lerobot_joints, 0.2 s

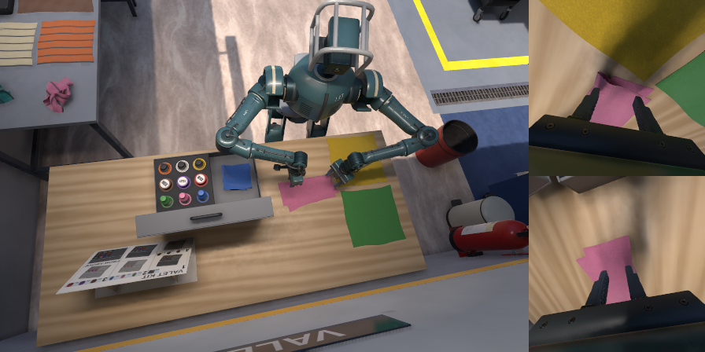R joints 93 38 -97 118 83 -82 -16, 404 -107 96, 12 2 -99, -98 -13 -12, 30. L joints 94 44 -110 123 78 -63 22, 379 114 45, 11 -18 -98, 86 52 0, 60. Torso joints 366. Base. Camera 769 -368 1287, -31 11 -94, 4 99 10
{"right_j1.pos": 93.2, "right_j2.pos": 37.6, "right_j3.pos": -97.1, "right_j4.pos": 117.8, "right_j5.pos": 83.1, "right_j6.pos": -81.8, "right_j7.pos": -16.4, "right_grip.pos": 27, "left_j1.pos": 94.2, "left_j2.pos": 44.2, "left_j3.pos": -109.7, "left_j4.pos": 123.5, "left_j5.pos": 78.5, "left_j6.pos": -63.1, "left_j7.pos": 22.5, "left_grip.pos": 54, "t1.pos": 365.9, "forward.pos": 0.0, "left.pos": 0.0, "turn_left.pos": 0.0}

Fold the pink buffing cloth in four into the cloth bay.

{"right_j1.pos": 93.2, "right_j2.pos": 37.5, "right_j3.pos": -97.1, "right_j4.pos": 117.8, "right_j5.pos": 83.1, "right_j6.pos": -81.8, "right_j7.pos": -16.4, "right_grip.pos": 27, "left_j1.pos": 91.8, "left_j2.pos": 43.7, "left_j3.pos": -110.9, "left_j4.pos": 122.3, "left_j5.pos": 75.5, "left_j6.pos": -61.6, "left_j7.pos": 22.8, "left_grip.pos": 54, "t1.pos": 365.9, "forward.pos": 0.0, "left.pos": -0.2, "turn_left.pos": 0.0}
